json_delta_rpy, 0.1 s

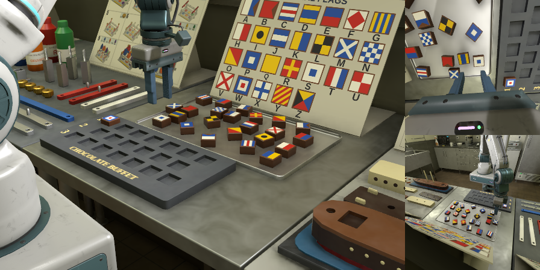R 555 293 65, 0 0 -100, -99 -11 0, 38. Camera -62 -542 423, 61 68 -41, 74 -67 -2

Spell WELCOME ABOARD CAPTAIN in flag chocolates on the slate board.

{"arm": {"position": {"x": 25.8, "y": -6.6, "z": 0.7}}}
